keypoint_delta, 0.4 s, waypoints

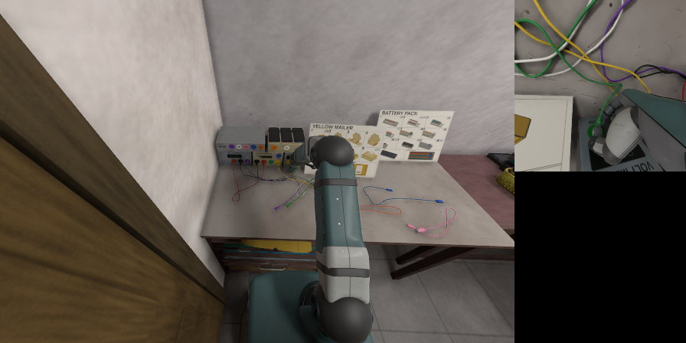R 234 719 728, 44 40 80, -55 83 -11, 1, tips 19 34 106, 19 55 109, 6 45 63. Base. Camera 757, 0 73 68, 100 0 0

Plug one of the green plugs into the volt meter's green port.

R503500508498504498503496500t501520488i504481486m500500499
